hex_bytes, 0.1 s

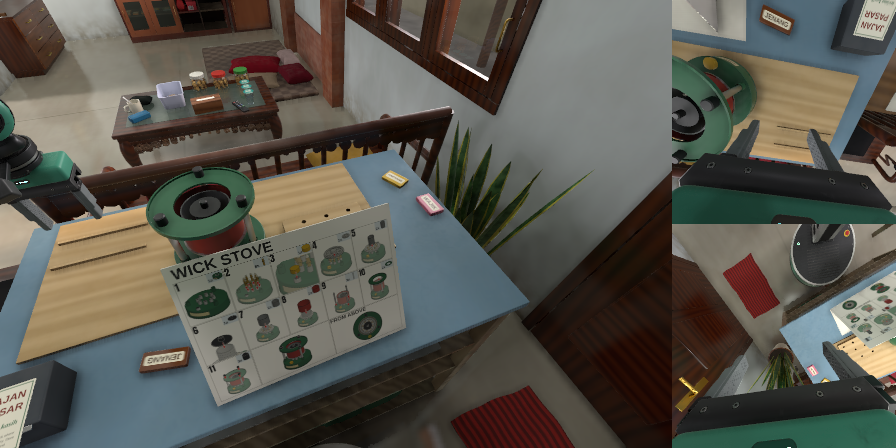R 426 134 256, 0 100 0, -100 0 0, 110. L -483 398 388, -2 100 7, -94 1 -34, 70. Base. Head 0 47. Camera 677, 0 73 68, 100 0 0

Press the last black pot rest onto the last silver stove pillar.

8008008008008008000007FA88D8107F48357F65C6800800800800800
